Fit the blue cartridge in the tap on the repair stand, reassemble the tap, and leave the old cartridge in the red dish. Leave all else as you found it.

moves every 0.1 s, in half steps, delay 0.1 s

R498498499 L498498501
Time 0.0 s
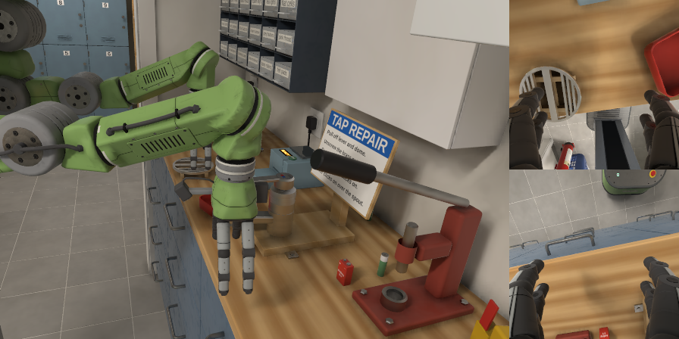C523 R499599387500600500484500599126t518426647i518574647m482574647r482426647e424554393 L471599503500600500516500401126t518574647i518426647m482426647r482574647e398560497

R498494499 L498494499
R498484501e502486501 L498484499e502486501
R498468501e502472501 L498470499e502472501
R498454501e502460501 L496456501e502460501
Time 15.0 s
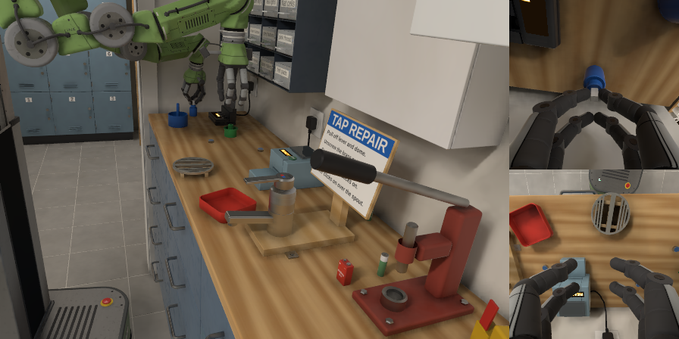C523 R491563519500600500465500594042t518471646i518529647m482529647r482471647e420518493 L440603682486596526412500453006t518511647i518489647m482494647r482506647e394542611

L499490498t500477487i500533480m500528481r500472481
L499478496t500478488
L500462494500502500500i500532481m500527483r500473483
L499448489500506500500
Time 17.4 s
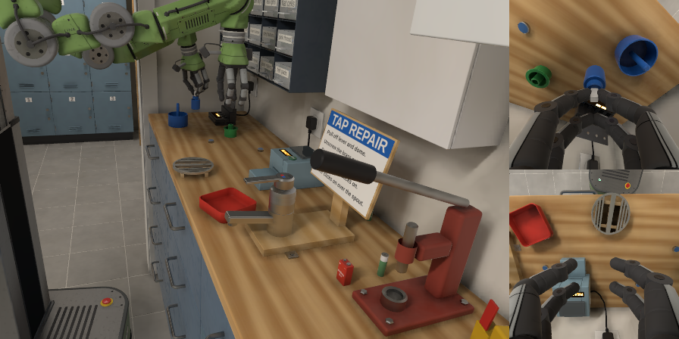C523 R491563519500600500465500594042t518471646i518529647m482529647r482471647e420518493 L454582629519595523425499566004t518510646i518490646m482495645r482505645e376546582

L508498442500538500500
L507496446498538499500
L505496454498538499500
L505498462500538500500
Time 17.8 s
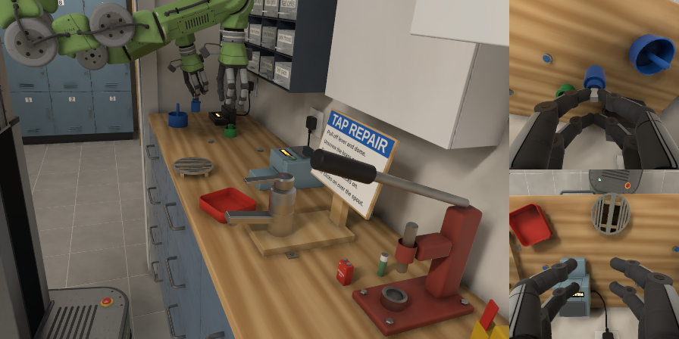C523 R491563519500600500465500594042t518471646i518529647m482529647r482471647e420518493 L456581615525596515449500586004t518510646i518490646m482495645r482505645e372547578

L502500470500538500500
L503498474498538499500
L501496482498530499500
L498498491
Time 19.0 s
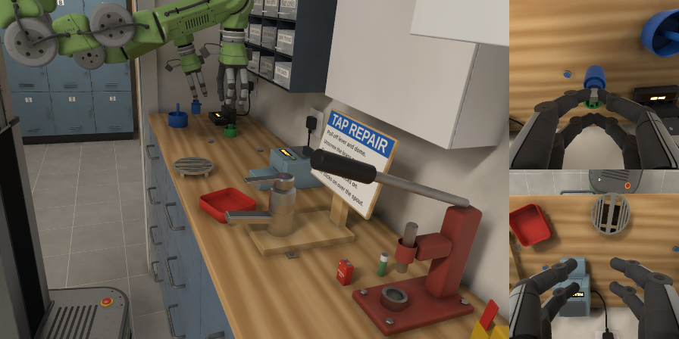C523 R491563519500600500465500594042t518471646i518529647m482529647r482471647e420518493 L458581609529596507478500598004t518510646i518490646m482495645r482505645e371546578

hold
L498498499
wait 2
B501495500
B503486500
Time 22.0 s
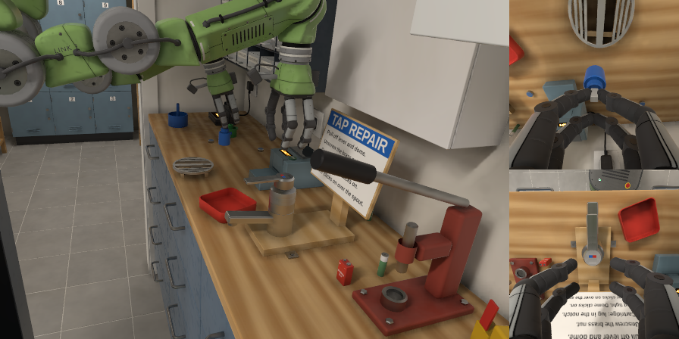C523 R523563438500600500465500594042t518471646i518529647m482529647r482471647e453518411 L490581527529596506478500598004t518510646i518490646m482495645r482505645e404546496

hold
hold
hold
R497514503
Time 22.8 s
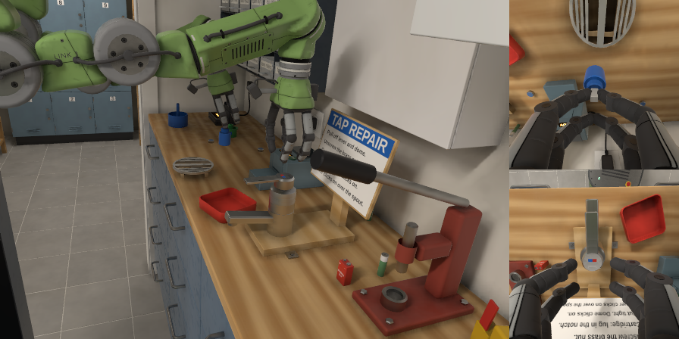C523 R523573438500600500465500594042t518471646i518529647m482529647r482471647e452524411 L490581527529596507478500598004t518510646i518490646m482495645r482505645e404546496

R498556499
R496542499
R496530499
R498514499
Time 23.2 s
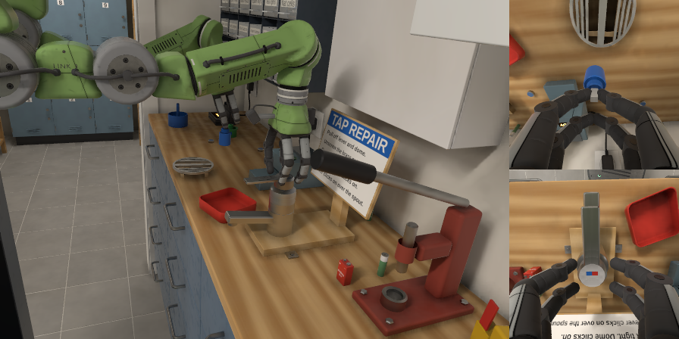C523 R523583438500600500465500594042t518471646i518529647m482529647r482471647e451530411 L490581527529596507478500598004t518510646i518490646m482495645r482505645e404546496

hold
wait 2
R497500497t500505500i500494500m500494500r500506500
R497502495t500511500i500489500m500489500r500511500
R497502495t500509500i500492500m500492500r500508500
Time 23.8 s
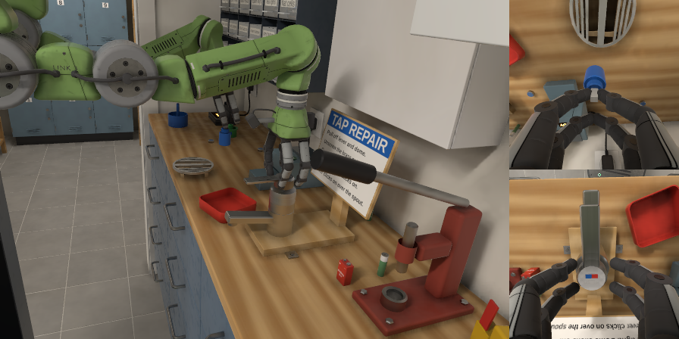C523 R523584438500600500465500594037t518474646i518526647m482526647r482474647e451531410 L490581527529596507478500598004t518510646i518490646m482495645r482505645e404546496

Rt500511497i500484495m500484495r500516495
Rt500523489i500466482m500466482r500535482
Rt500535478i500453465m500452464r500550464
Rt500535477i500453464m500451462r500551461
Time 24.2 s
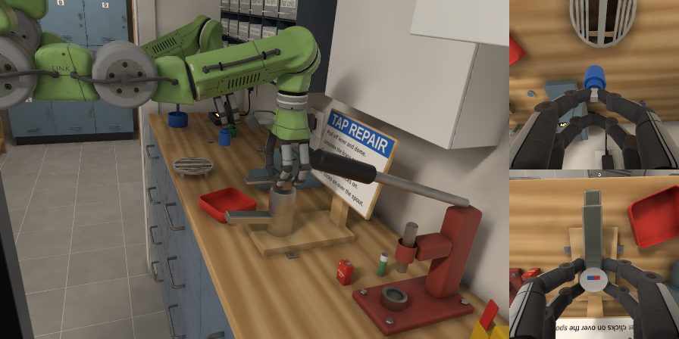C523 R523584438500600500465500594018t519483645i518516645m482518645r482480646e451531410 L490581527529596507478500598004t518510646i518490646m482495645r482505645e404546496

Rt499533479i500454465m500452464r500550462
hold
R498494499r500550463
R496486499
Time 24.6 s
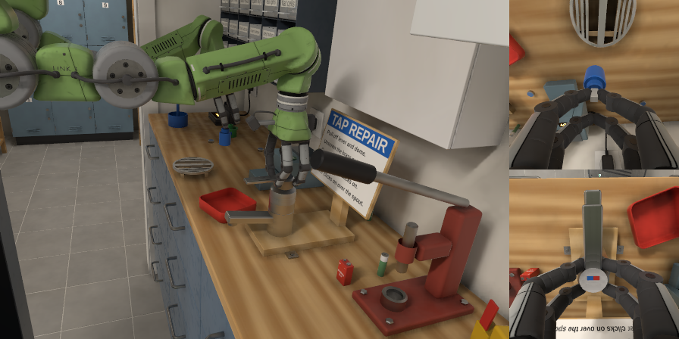C523 R524584438500600500464500593017t520484644i518516644m482517645r482481645e451531410 L490581527529596507478500598004t518510646i518490646m482495645r482505645e404546496

R496476499
R496464499
R494460498
R497456497
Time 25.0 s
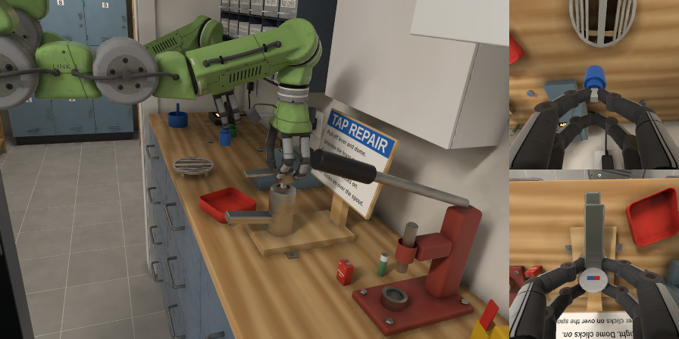C523 R523579438500600500465500594016t520484644i518516645m482517644r482481645e451528410 L490581527529596507478500598004t518510646i518490646m482495645r482505645e404546496

R500450494
R500460479
R499478460
R497500439
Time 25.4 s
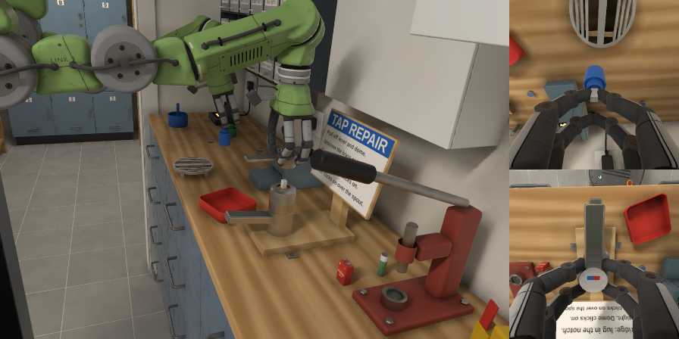C523 R523572435500600500465500594016t520484644i518516645m482517644r482481645e452525410 L490581527529596506478500598004t518510646i518490646m482495645r482505645e404546496

R495518424e488508468
R495540415e483516464
R496556413e487526465
R496568418e488538468 Le504500501
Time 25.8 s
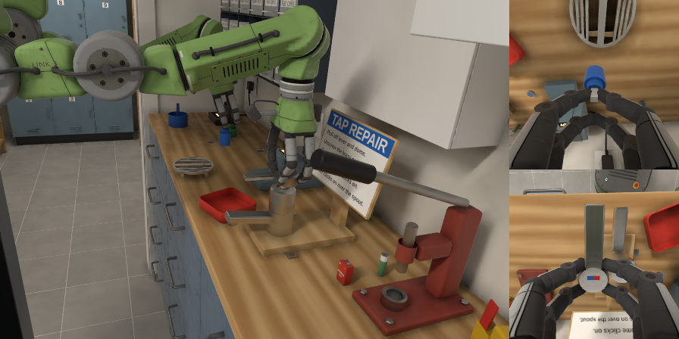C523 R523577419500600500465500594016t520484644i518516644m482517644r482481645e449526403 L490581527529596507478500598004t518510646i518490646m482495645r482505645e404546496

R497572422
R496576426
R497578430
R495580438t498532480i501454465m501453465r501550462
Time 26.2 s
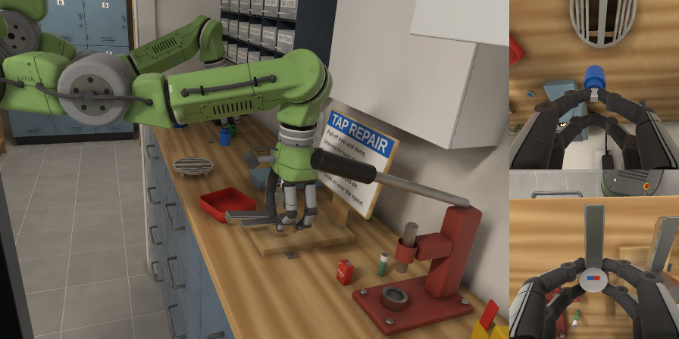C523 R523595401500600500465500594016t520484644i518516644m482517644r482481645e446536395 L490581527529596507478500598004t518510646i518490646m482495645r482505645e404546496

R495580446
R495572459
R498562472
R499546487
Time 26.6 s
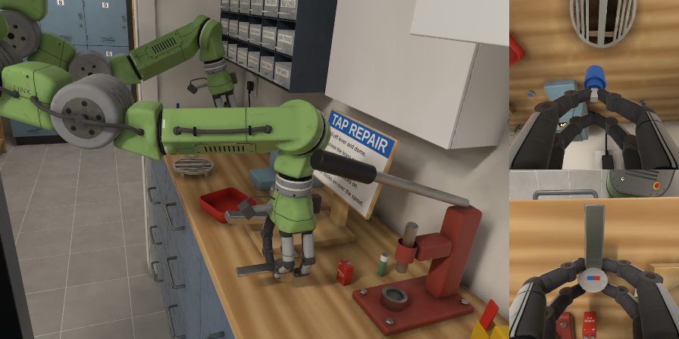C523 R523609393500600500465500594016t520484644i518516644m482517644r482481645e445542393 L490581526529596507478500598004t518510646i518490646m482495645r482505645e404546496

R499532498i501454465m501453465r501550462
R498518499i501454465m501453465r501550462
R496512501i501454465m501453465r501550462
R498506501i501454465m501453465r501550462
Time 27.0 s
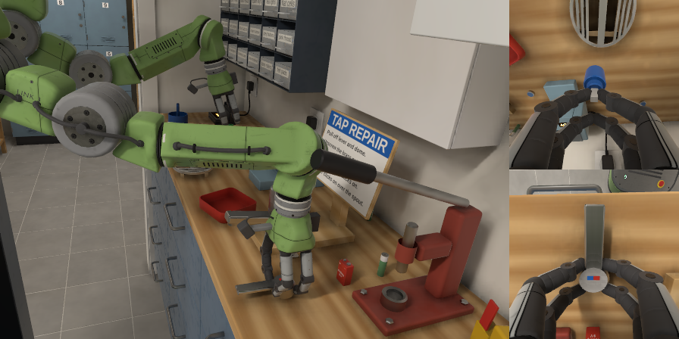C523 R523616392500600500465500594016t520484644i518516644m482517644r482481645e446545392 L490581527529596507478500598004t518510646i518490646m482495645r482505645e404546496

Ri501454465m501453465r501550462
Ri501454465m501453465r501550462
Rt497531481i502454465m502453465r501550462
Rt498525486i501462476m501462476r501541474
Rt499509496i501485494m501485494r501516494
Rt500499500i500500501m500500501r500500501
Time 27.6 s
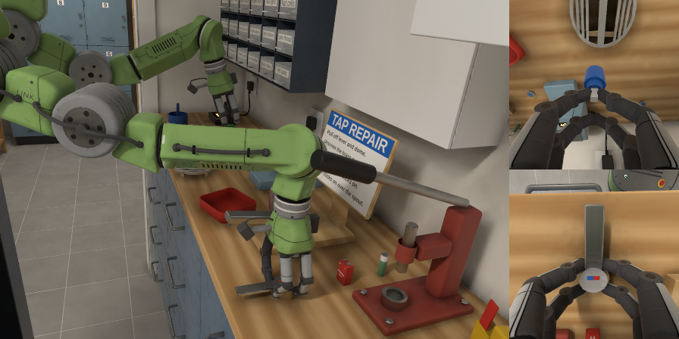C523 R523616392500600500465500594017t520484644i518516645m482517645r482481645e446545392 L490581526529596507478500598004t518510646i518490646m482495645r482505645e404546496

Rt500499500i500501500m500501500r500499500
Rt500499500i500502500m500501500r500499500
Rt500499499i500502499m500501499r500499499
Rt500494500i500507500m500506500r500496500
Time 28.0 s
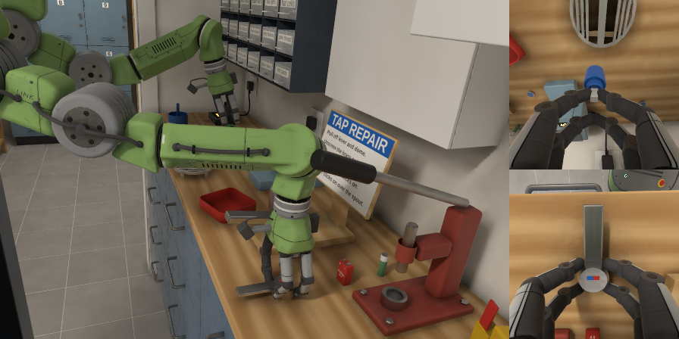C523 R523616392500600500465500594022t520481644i518519645m482520645r482478646e446545392 L490581527529596507478500598004t518510646i518490646m482495645r482505645e404546496

Rt499485501i500515501m500515500r500488500
Rt498480502i500518501m500519501r500484500
Rt499488502i500512501m500512501r500488501
Rr500494501
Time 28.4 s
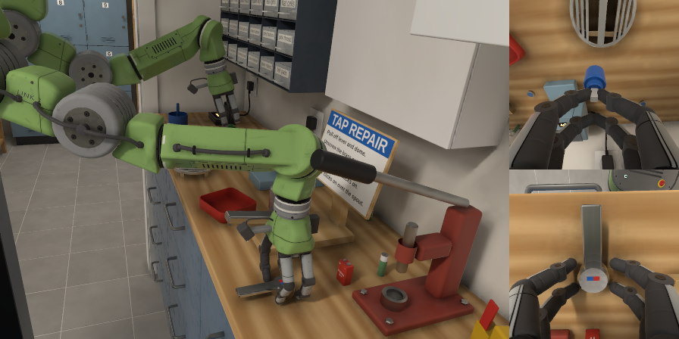C523 R523617392500600500465500594054t519464646i518534646m482535646r482466646e446545392 L490581527529596507478500598004t518510646i518490646m482495645r482505645e404546496

hold
R498496499
R498480499
R498458501
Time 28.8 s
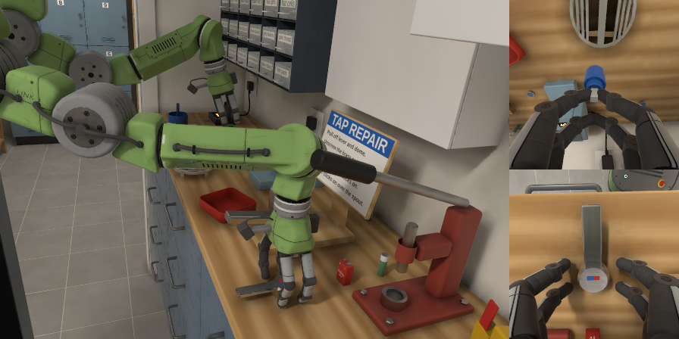C523 R523616392500600500465500594058t519462647i518537646m482537646r482462647e446545392 L490581527529596507478500598004t518510646i518490646m482495645r482505645e404546496

R497434510e501470504
R498416520
R498406535
R499404548
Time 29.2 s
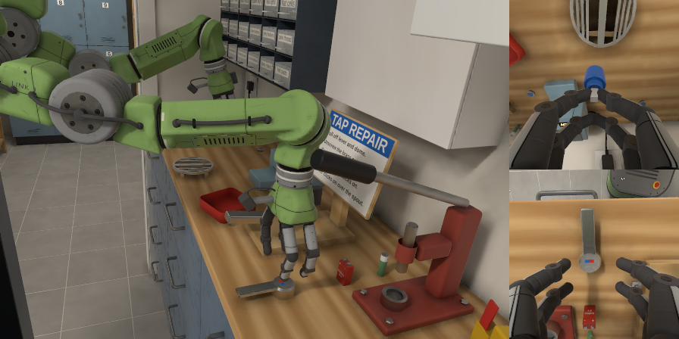C523 R523602395501600500465500594058t519462647i518537646m482537646r482462647e445540393 L490581526529596507478500598004t518510646i518490646m482495645r482505645e404546496

R499404560
R499410568
R499418575
R500428579
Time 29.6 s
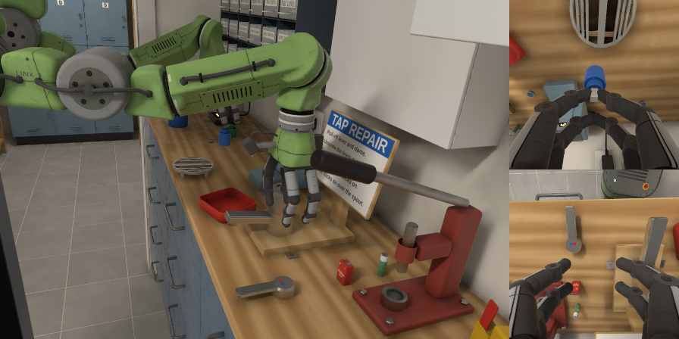C523 R523583408501600500465501594058t519462647i518537646m482537646r482462647e446532397 L490581527529596507478500598004t518510646i518490646m482495645r482505645e404546496

R501448584
R499468585
R499486583
R499496577
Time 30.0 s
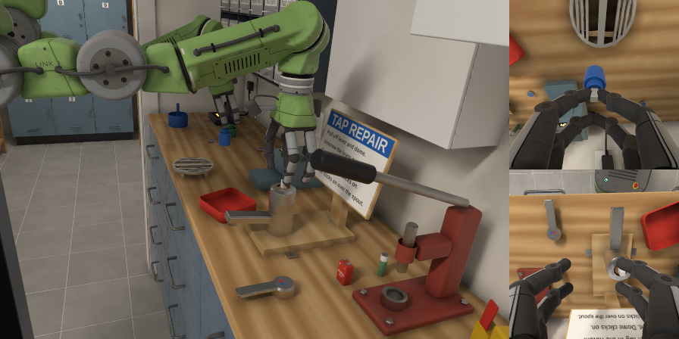C523 R523573425500600499465501594058t519462647i518537646m482537646r482462647e450526404 L490581527529596507478500598004t518510646i518490646m482495645r482505645e404546496

R499512560e511498526 Lt500479490i500533479
R499528541
R496550520
R498564508
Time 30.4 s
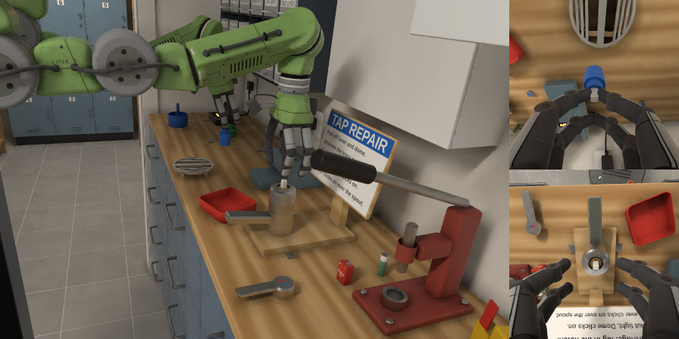C523 R523579438500600499465501594058t519462647i518537646m482537646r482462647e452528411 L490581527529596507478500598004t518510647i518490646m482495645r482505645e404546496

R498562499
R499550498
R499536498
R497524497
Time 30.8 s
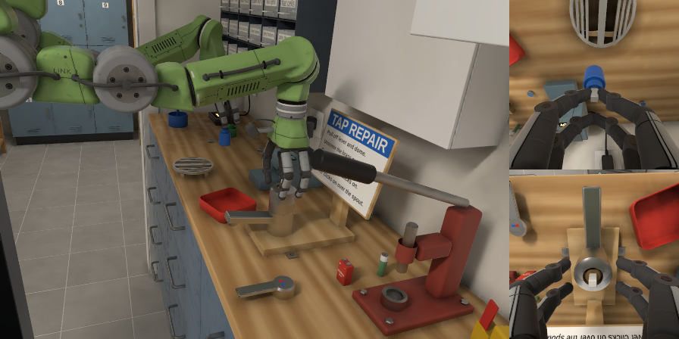C523 R523590438500600500465500594058t519462647i518537646m482537646r482462647e451533410 L490581527529596507478500598004t518510647i518490646m482495645r482505645e404546496

R496512499
hold
hold
hold
R499498498t500506500i500495500m500495500r500506500
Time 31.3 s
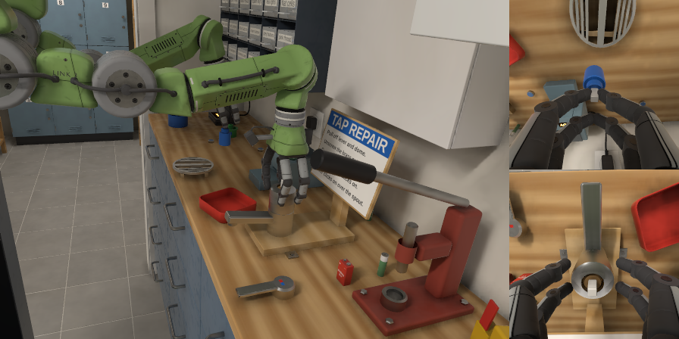C523 R523592438500600500465500594058t519462647i518537646m482537646r482462647e451535410 L490581527529596507478500598004t518510647i518490646m482495645r482505645e404546496

Rt500511500i500489500m500489500r500511500
Rt500505499i500492499m500492499r500508499
Rt500519495i500473492m500472492r500528492
Rt499533486i500456478m500455478r500546477
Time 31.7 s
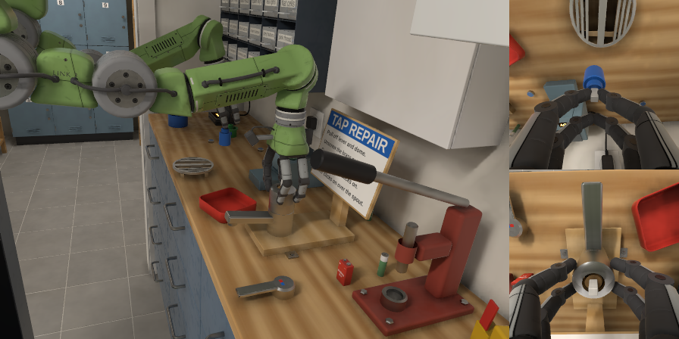C523 R523592438500600500465500594040t519471646i518527645m482528646r482471646e451535410 L490581527529596507478500598004t518510647i518490646m482495645r482505645e404546496

Rt499541479i500447466m500446466r500555465
R498492499t499539479i500449467m500448467r500554466
R498480499t499536481i500451470m500450470r500551469
R498468499t499535483i500453472m500452472r500549471
R496458499t499533484i500454474m500453473r500548473
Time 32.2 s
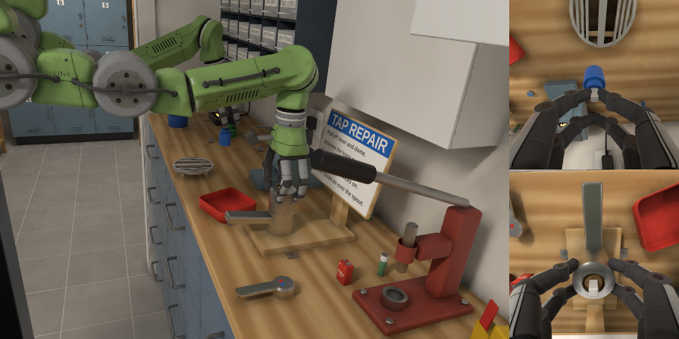C523 R524592438500600500465500594036t519474645i518526645m482526645r482472646e451534410 L490581527529596507478500598004t518510647i518490646m482495645r482505645e404546496

R494454498t499532485i500455475m500454475r500547474
R498438499
R501430496
R503436488
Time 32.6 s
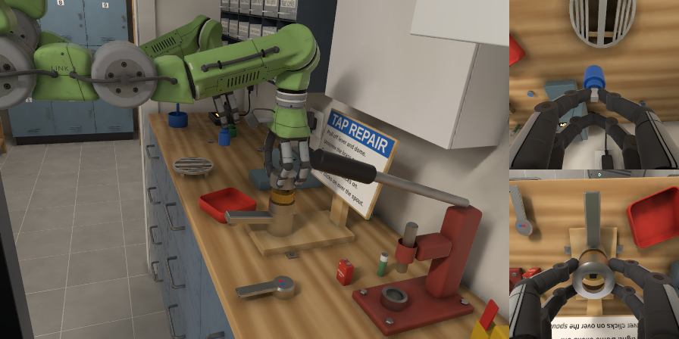C523 R523581438500600500465500594036t519474645i518526645m482526645r482472646e451530410 L490581527529596507478500598004t518510647i518490646m482495645r482505645e404546496

R508454473
R516476452
R520498437
R525514428e516496473
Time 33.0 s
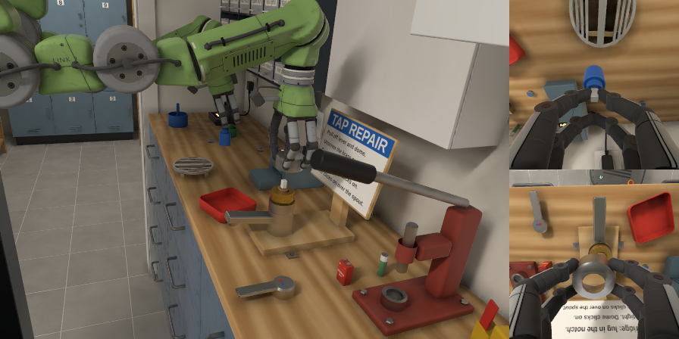C523 R526572433500600500465500594036t519474645i518526645m482526645r482472646e453524409 L490581527529596506478500598004t518510647i518490646m482495645r482505645e404546496

R525534428
R524558430
R521580433
R521590440
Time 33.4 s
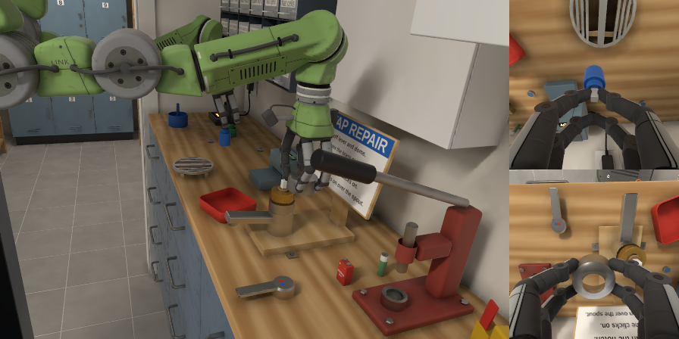C523 R531579418500600500465500594036t519474645i518526645m482526645r482472646e456526403 L490581527529596507478500598004t518510647i518490646m482495645r482505645e404546496

R517596449
R514598458
R509594467
R506582479
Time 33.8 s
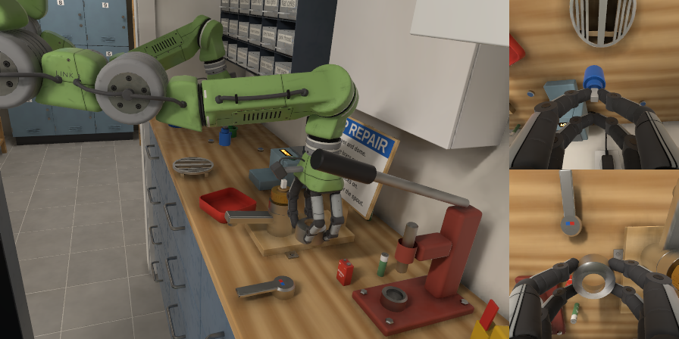C523 R535599407499600500465500594036t519474645i518526645m482526645r482472646e459534398 L490581527529596507478500598004t518510647i518490646m482495645r482505645e404546496

R501566490
R499548498
R498530499
R498520501
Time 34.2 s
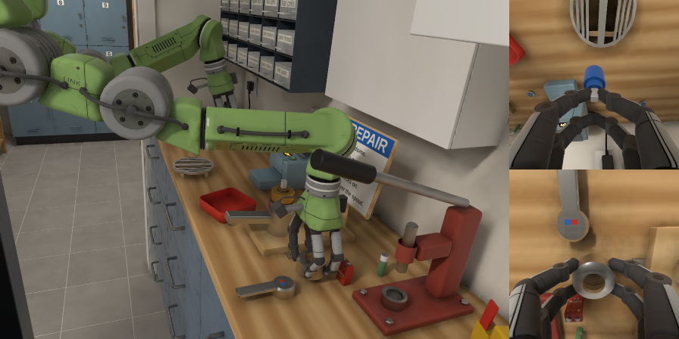C523 R537614404500600500465500594036t519474645i518526645m482526645r482472646e460539397 L490581526529596507478500598004t518510647i518490646m482495645r482505645e403546496

R498510499
hold
R496500499
hold
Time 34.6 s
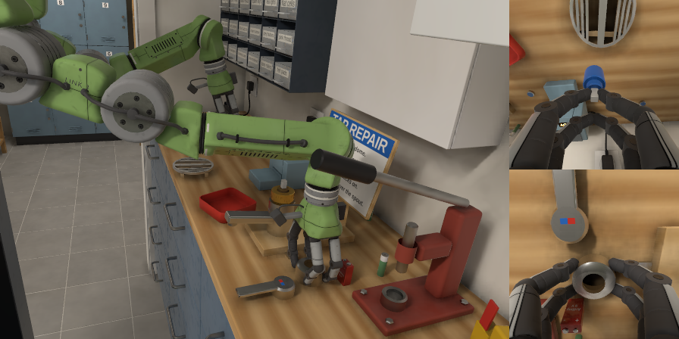C523 R537616404500600500465500594036t519474645i518526645m482526645r482472646e460540397 L490581527529596507478500598004t518510647i518490646m482495645r482505645e404546496

hold
Rt499517495i500475491m500474491r500526491
Rt500501500i500499500m500499500r500501500
Rt500499500i500501500m500501500r500499500
Rt500499500i500501500m500501500r500499500
Rt500499500i500501500m500501500r500499500
Rt500498500i500501500m500502500r500499500
Rt499495500i500505500m500505500r500496500
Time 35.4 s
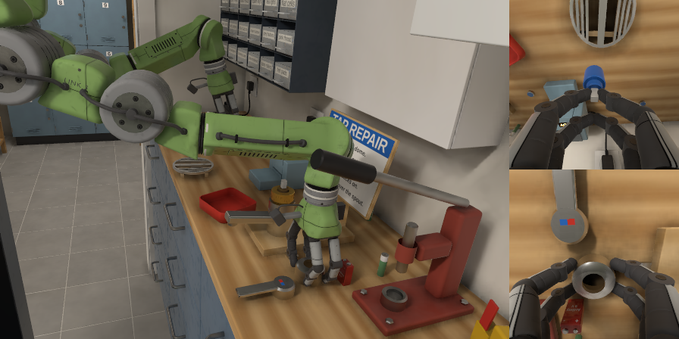C523 R536616404500600500465500594042t520471646i518529645m482529646r482469646e460540397 L490581527529596507478500598004t518510647i518490646m482495645r482505645e404546496

Rt499494501i500507501m500506501r500495501 Lt500478488i500532480
Rt499496501i500505501m500504501
Rr500499500
R498488499500510500500
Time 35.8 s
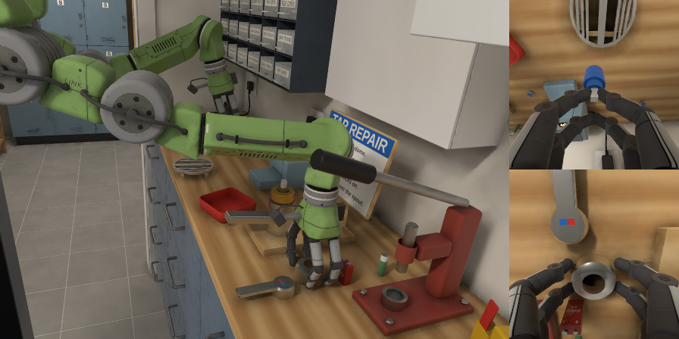C523 R537616404500600500465500594054t519465646i518535646m482535647r482465647e460540397 L490581527529596507478500598004t518510647i518490646m482495645r482505645e404546496

R498470499500524500500
R498446501500532500500e500480500
R497426503500536500500
R493410509500536500500
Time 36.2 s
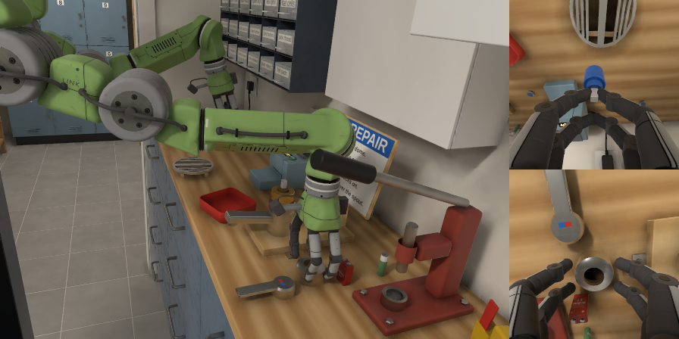C523 R537611404500600500479500598054t518465647i518535646m482535647r482465646e460539397 L490581527529596507478500598004t518510646i518490646m482495645r482505645e404546496

R491400518500536500500
R487398532500536500500
R482402543499538502500
R476412554501538502500
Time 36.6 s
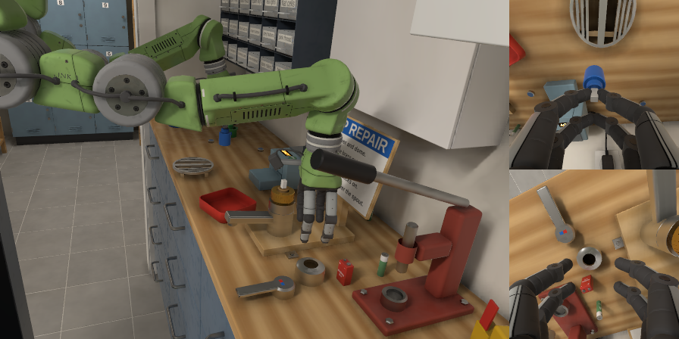C523 R535589409501600500508500600054t518465647i518535646m482535647r482465646e457532400 L490581526529596507478500598004t518510646i518490646m482495645r482505645e404546496

R474422561501536502500
R473440567499536502500
R471464571499536502500
R469484572500536500500
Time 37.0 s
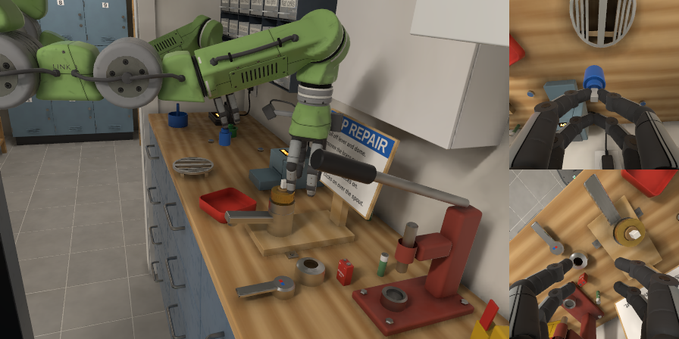C523 R530575420500600500531500595054t518465647i518535646m482535647r482465646e456528404 L490581527529596507478500598004t518510646i518490646m482495645r482505645e404546496

R470494568500536500500
R475506559502536501500
R482522543502536501500e495514517
R487542523502536501500
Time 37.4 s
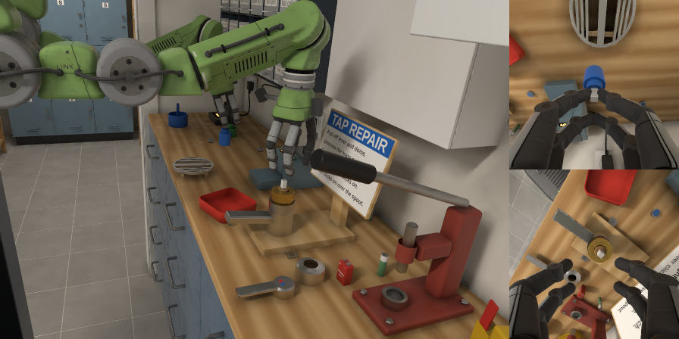C523 R524574435500600500558500581054t518465647i518535646m482535647r482465646e453531410 L490581527529596507478500598004t518510646i518490646m482495645r482505645e404546496

R493560509500536500500
R498564501500536500500
R499554498502536501500
R499540498502538499500
